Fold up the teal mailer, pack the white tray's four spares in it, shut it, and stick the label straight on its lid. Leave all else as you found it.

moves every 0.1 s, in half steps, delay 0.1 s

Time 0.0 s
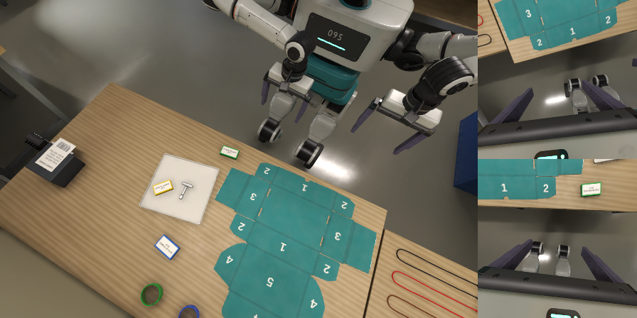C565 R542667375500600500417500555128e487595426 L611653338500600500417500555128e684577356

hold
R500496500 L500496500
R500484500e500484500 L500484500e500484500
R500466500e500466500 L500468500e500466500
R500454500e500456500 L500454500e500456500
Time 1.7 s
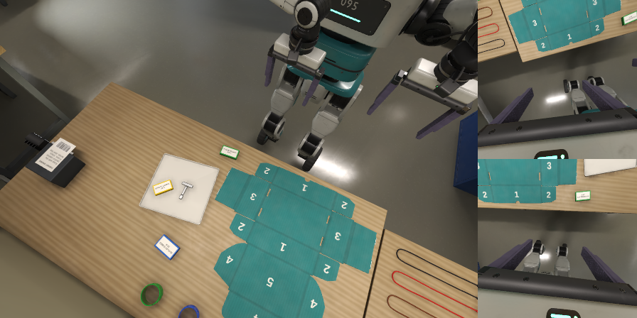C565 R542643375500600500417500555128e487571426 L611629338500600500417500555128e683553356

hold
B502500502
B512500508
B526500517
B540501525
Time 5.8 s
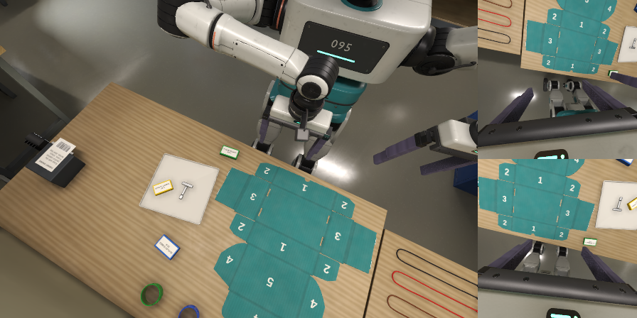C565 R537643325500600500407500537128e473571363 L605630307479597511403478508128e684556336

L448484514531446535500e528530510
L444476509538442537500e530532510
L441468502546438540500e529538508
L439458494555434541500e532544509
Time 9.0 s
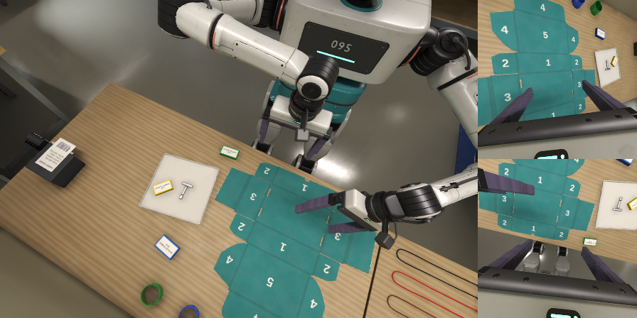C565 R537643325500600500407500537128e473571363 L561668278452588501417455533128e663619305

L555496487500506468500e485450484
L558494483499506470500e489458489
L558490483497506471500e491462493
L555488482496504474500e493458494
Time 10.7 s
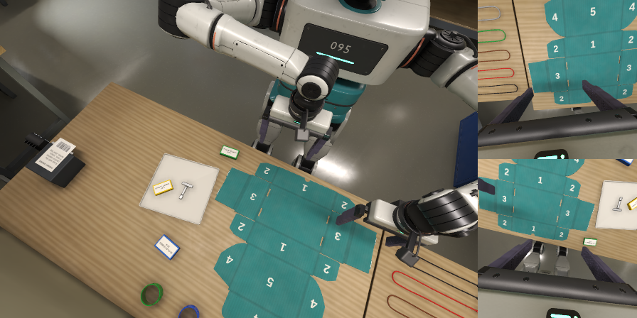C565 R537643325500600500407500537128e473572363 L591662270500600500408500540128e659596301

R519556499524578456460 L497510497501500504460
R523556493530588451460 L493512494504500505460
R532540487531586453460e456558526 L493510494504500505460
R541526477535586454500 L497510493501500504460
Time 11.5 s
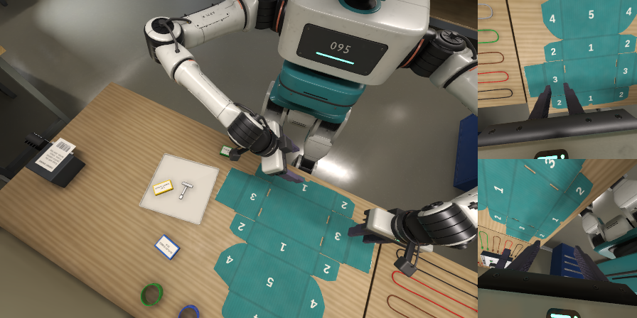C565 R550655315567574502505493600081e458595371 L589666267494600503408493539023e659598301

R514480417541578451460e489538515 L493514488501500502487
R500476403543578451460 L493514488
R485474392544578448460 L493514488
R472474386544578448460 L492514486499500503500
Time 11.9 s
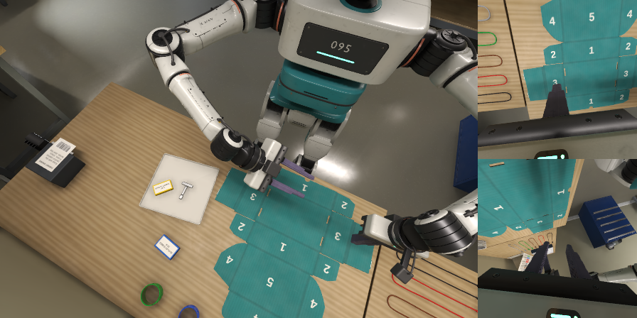C565 R552651295584549476549452573034e455604374 L587669264493600504408492539000e657599300

R458476383542576449477 L492514486
R442478381541574447500 L492514486
R428486382543574444500 L490516487
R411496385542576443500 L492516484
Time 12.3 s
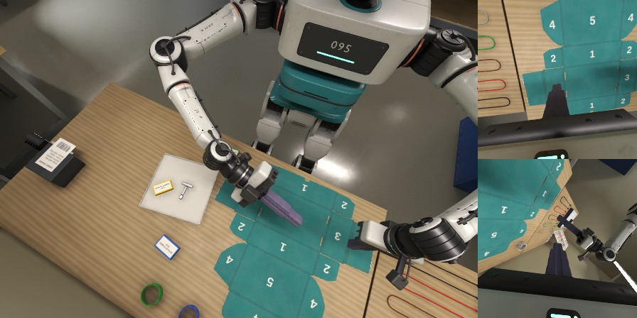C565 R541646269576529442548414519000e456611375 L585672261492600504408491539000e654601299

R401506391539578441500 L492516484499500498500
R393516405538576444500 L492516486
R393528420538572444500 L492516486
R397536435535570447500 L493516488497500499500
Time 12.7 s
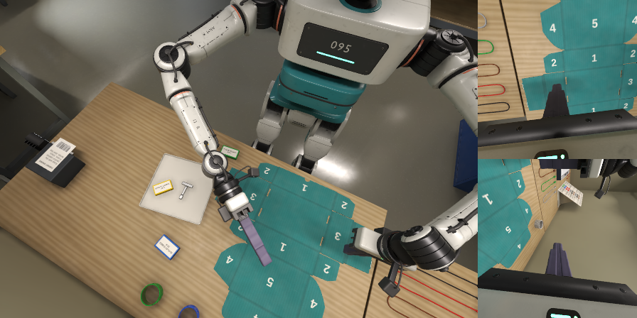C565 R518649247545525414503404473000e458613372 L584676258493600504408492539000e650603298

R411538454531562453500 L493514488
R445524476519538473500 L494508491
hold
R502500499500502500500
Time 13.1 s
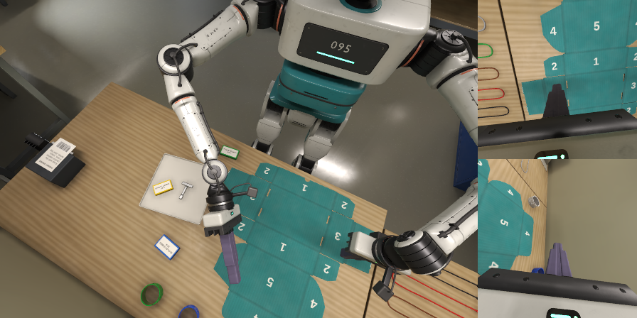C565 R502655239520533408465415462000e461610367 L582678256494600503408493539000e648604298

hold
hold
hold
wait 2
R503498501
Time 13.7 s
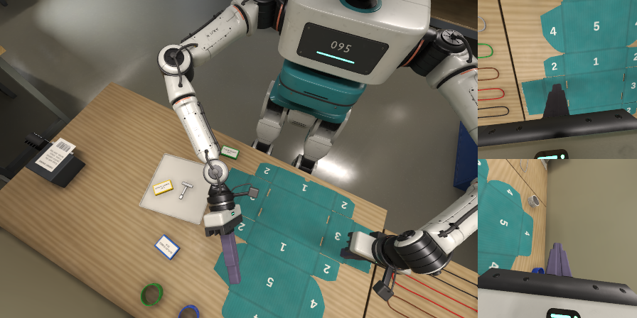C565 R502655239519533407465414462000e462611367 L582678256494600503408493539000e648604298

hold
hold
hold
R458530493518532476500 L496508495500502500500
R420562489535564452500e521492477 L491516488499502498500
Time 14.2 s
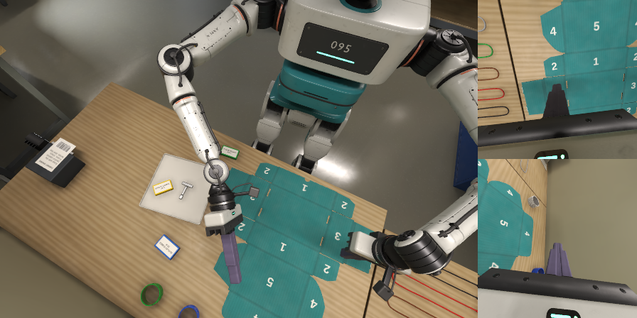C565 R503655239519533407465414462000e462610367 L582678256494600503408493539000e648604298

R419578502541572445500e526498473 L490522487
R438582522541572447500e531498469 L490520487499502498500
R461580543543572451500 L492518486499502496500
R487584559547572451500 L491520488
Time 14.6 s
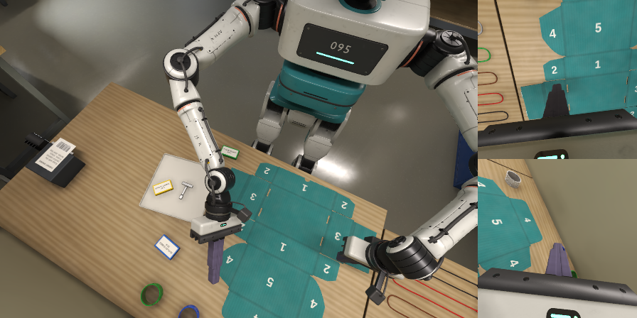C565 R487670239491556418419447473000e467609362 L580682253495600502409494541000e643606297

R516580578552570452500 L491522488499502496500
R544570594556568452500 L490522487497502497500
R564550602556560456500e543502468 L489520489497502497500
R581530601554552463500 L490518491499502496500
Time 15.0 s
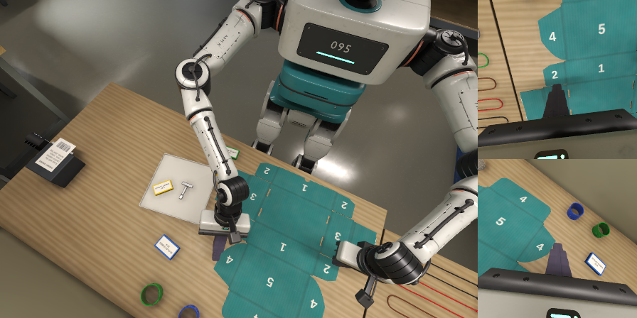C565 R489687256483587454402486510000e475612355 L578687250498600501409497542000e638608296

R591510599552542469500 L493516492
R589496589547534473500 L495514493499500498500
R556492553530520484500 L496510495497500499500
R518498519 L497504499
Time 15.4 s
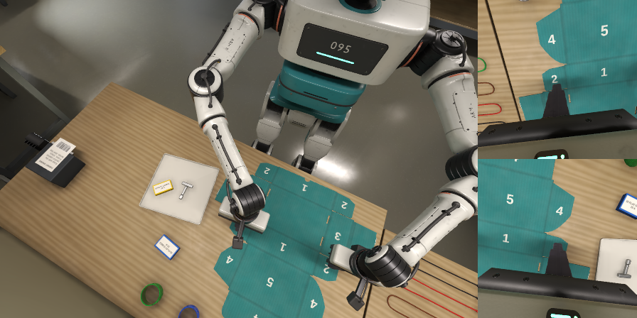C565 R508691277498600495408500540000e483612350 L577690249500600501410499543000e633610296

hold
hold
hold
hold
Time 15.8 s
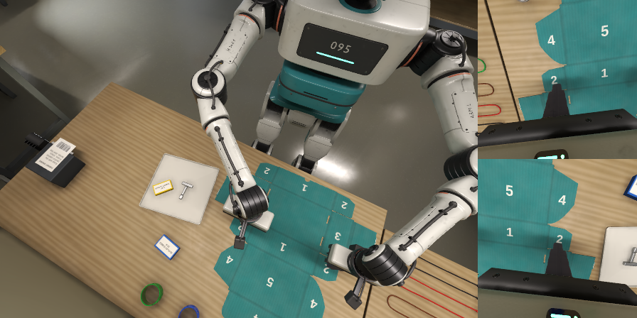C565 R510690280500600500410500543000e484613350 L576691249500600500410500543000e633610296

hold
R499502498
hold
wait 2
R499516503502500499500 L499516498
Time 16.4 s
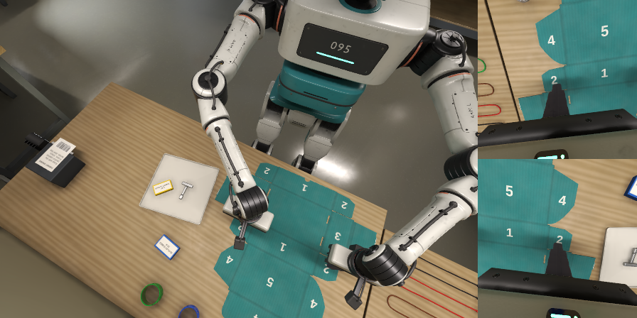C565 R510691279500600500410500543000e485613350 L576691249500600500410500543000e633610296

R499532503 L499532498
R500542500 L499540498e487516501
R500542500 L500542500e487516501
R498538501 L501538502499502498500e488518503
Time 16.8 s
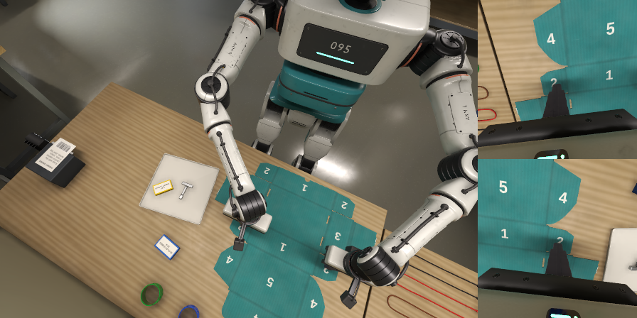C565 R510698280500600501410500543000e486616349 L576698248500600500410500543000e631613297

R500530500 L500530500e490512502
R500516500 L500516500500500500500
L500510500
hold
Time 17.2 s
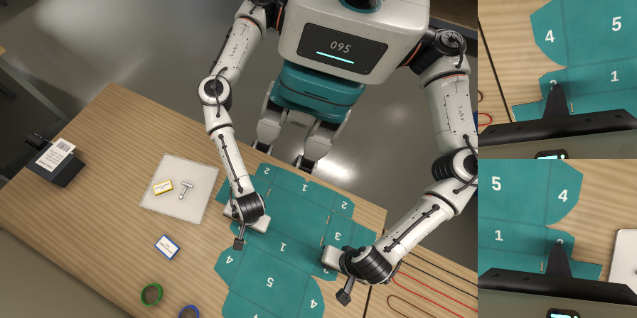C565 R510702280500600500410500543000e488619349 L576702248500600500410500543000e630615297

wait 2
R502510499 L502510499
R511510500 L511510500
R522510500e509498496 L522510500
R532510500 L530510501
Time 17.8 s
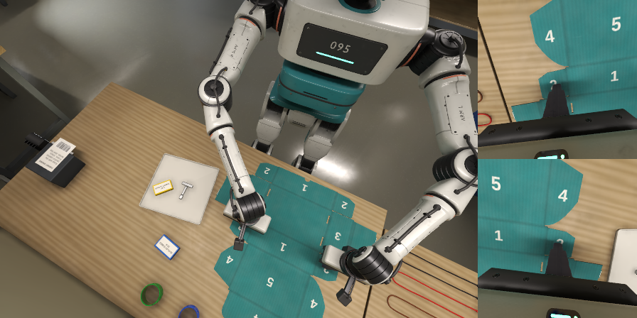C565 R510702280500600500410500543000e488619349 L577702248500600500410500543000e630615297

R533508502 L532508500
R522496502 L523498499
R508484503 L516486498
R477482511 L527484487
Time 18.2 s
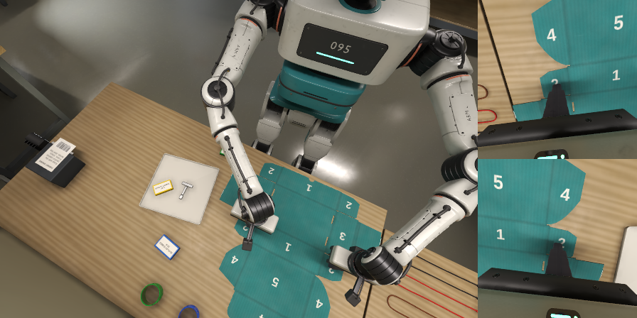C565 R516701280500600500409500543000e490618348 L582701248500600500410500543000e635614297

R449492524 L549490476
R438500529 L560498472
R444500527 L558500473
R467500515 L535500484
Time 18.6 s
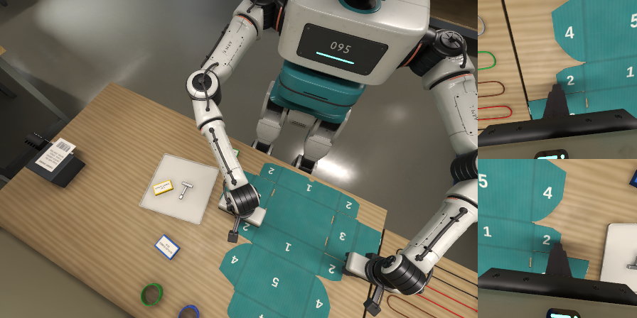C565 R505700285500600500410500543000e480617353 L593699243501600500410500543000e640613297

R490500506
hold
L500500500
R499502498 L499500498
R493504498e501496497 L499504496
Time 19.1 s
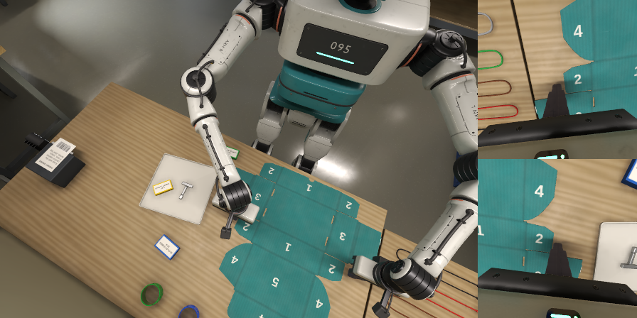C565 R502699286500600500410500543000e476617355 L595699242500600500410500543000e642614298

R487510501e496494501 L497510497501498502500
R491514499e502504499 L494516500
R503518497 L492518501
R516514492 L485512506
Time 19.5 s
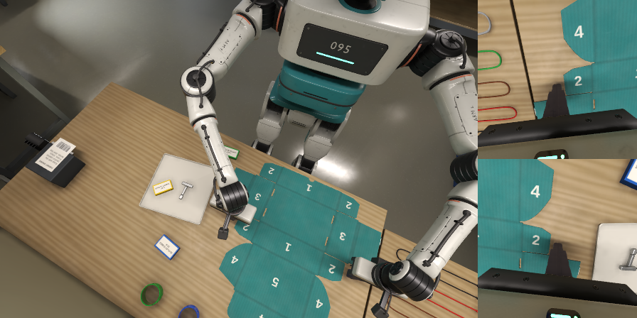C565 R500701286500600500410500543000e477617355 L595701242500600500409500542000e641615298

R518506491 L482506509
R517502493 L485504506
R509498496 L489498504
R509484496 L489484504
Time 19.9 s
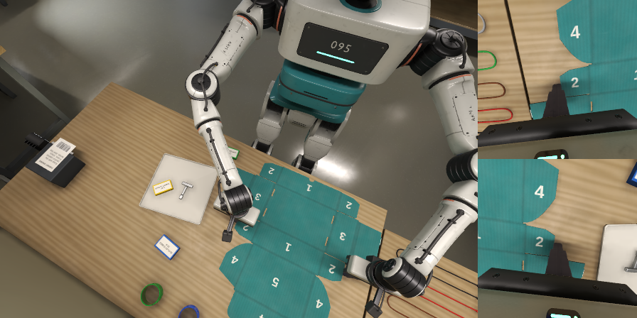C565 R503703285499600501410499543000e479618354 L593702242500600500409501542000e639615298

R513466495 L485466506
R526448490 L475448512
R532446487 L469446514e500468496
R506480498 L494482502
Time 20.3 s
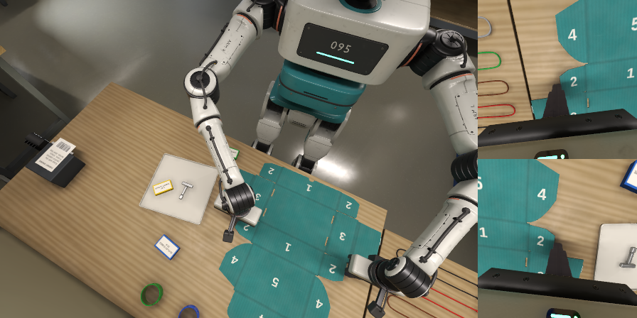C565 R503696284498600501410498543000e479615353 L591696243501600499409501542000e640612297

R475526514 L525528488
R475550512 L525550488501500502500
R498544501499500496500e501516504 L504542499500500504500
R513520495492500486500 L488520507506500515500
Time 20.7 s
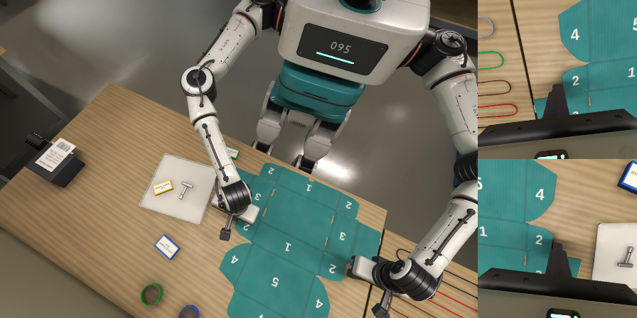C565 R502698285500600501410500543000e477617355 L594698242500600500409500543000e641613297

R516494492488500475500 L481496507512500525500
R523478489485500467500 L476476510514500531500
R535470484484500465500 L464470517516500535500
R551472478486500469500 L449476524515502533500
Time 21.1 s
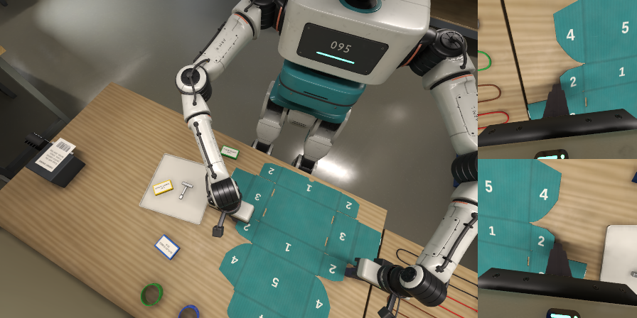C565 R504699284516598493411517542000e472619359 L591699243484598507411483542000e644616298

R565482470487500473500 L435484530513502527500
R573492467491500482500 L427494533508502516500
R564490471494500491500 L438490529504500509500
R562496471496500495500 L439496531502500506500e486498497
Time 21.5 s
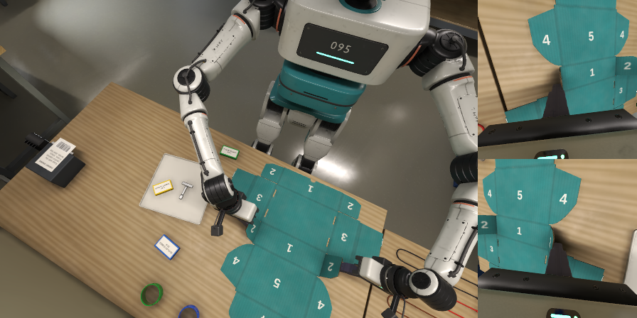C565 R515695279534593484416537540000e471622361 L579694248466593516416463540000e644618299

R556510473499500496500e537502475 L444508527502500506500
R545524478499500496500 L452524521502500506500
R536530482496500495500 L464534517
R524532490 L478530511
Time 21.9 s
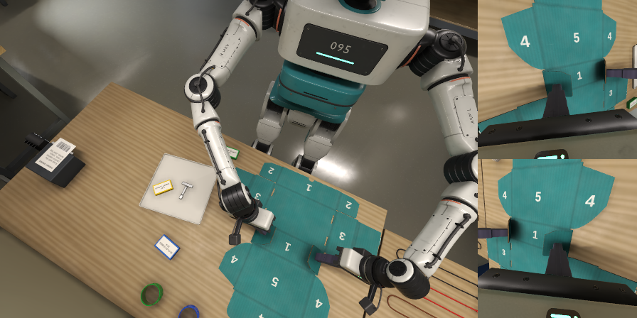C565 R528696273537591483417541539000e479623355 L567696254463591518418459539000e640619299

R509520496500500500500 L490518506
R494488502503500507500 L507488497498500494500
R478462511508500514500 L523462489495500487500
R442448532511500523500 L561448474489500477500
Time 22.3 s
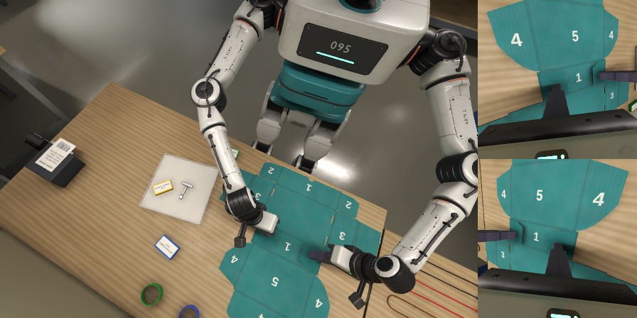C565 R530699272536592483417540539000e482624354 L565699256464592517417460539000e638621299

R413454552514500531500 L595454469485500467500
R407472569514500531500e448456525 L614472474486500469500e551456504
R412492582514500525500e438468540 L619492485489500477500e562470510
R421508594511500517500e433484554 L620508498493500483500e571486517
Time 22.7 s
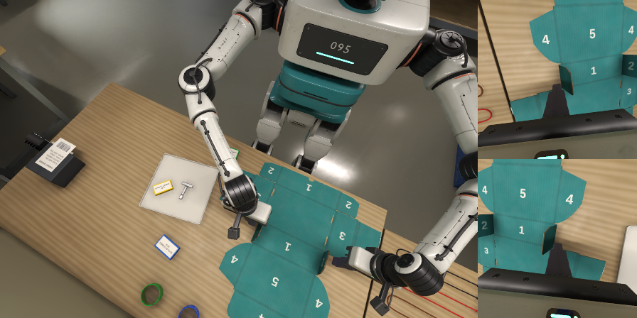C565 R514690282516598492411518542000e474615357 L583689250483598507411482542000e646611298

R429518599507500512500e433494563 L619518507495500487500e576494524
R434520599506500510500 L618522511495500487500e576496530
R438524600506500510500 L615522515496500489500e571500532
R451534595506500509500 L603534522496500491500e562500531
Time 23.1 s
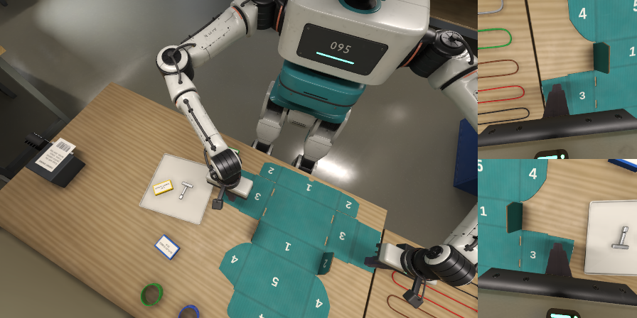C565 R498692303505600497410506543000e459612370 L610693251495600502410494543000e663609303

R466542582505500507500 L584542527497500493500
R483528550 L548528518
R496508517503500501500
L500500500
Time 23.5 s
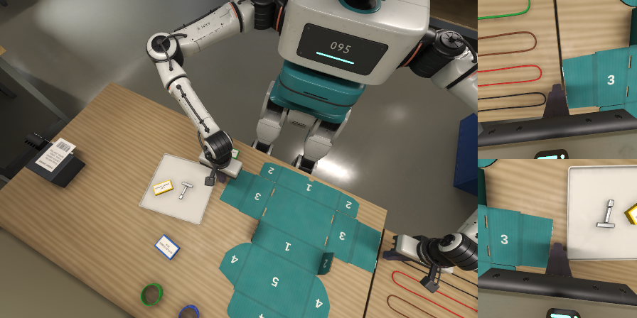C565 R490699320500600499410501543000e451613382 L628700255499600500410500543000e675609310

hold
R499502498 L498502501
R503514497 L491512504
R509526496501498502500 L484522508501500497500
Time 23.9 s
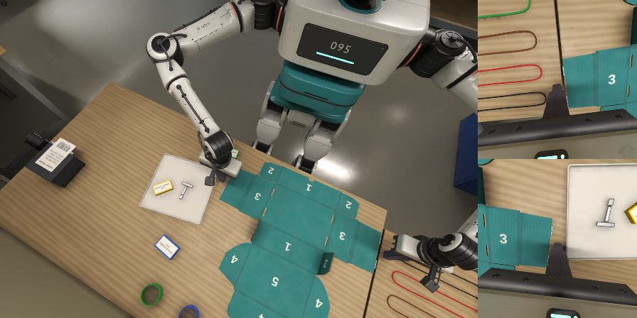C565 R490700320500600500410500543000e452614382 L628700255500600500410500543000e675609310

R515520494 L480516510
R517506493500500500500 L482504509500500500500
R517502493 L486500508
R511496496 L494496502
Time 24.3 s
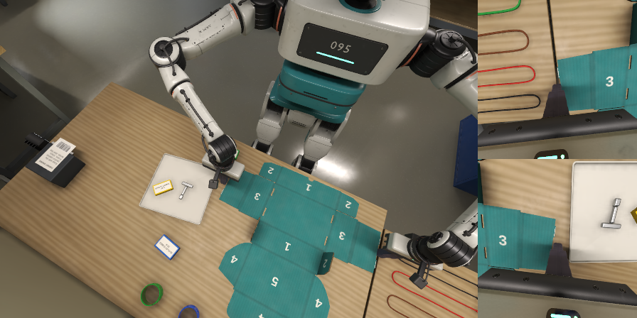C565 R492703319499600501410499543000e453615380 L624702257501600500410501543000e673611308

R513482495 L493482503
R514466492 L489466504
R520454490 L480454508
R527450487 L470452512
